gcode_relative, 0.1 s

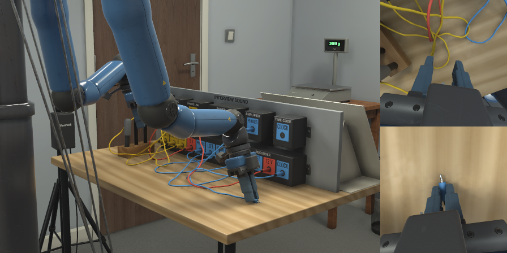R 515 -173 16, 9 -33 -94, -97 -25 0, 11. L 465 378 152, 23 -13 -96, -48 -88 0, 34. Base. Camera -463 -1266 500, 56 81 -19, 82 -57 0

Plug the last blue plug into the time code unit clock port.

T1 G91 G1 X0.0 Y0.0 Z0.0 A0.0 B0.0 C0.0 S0.4
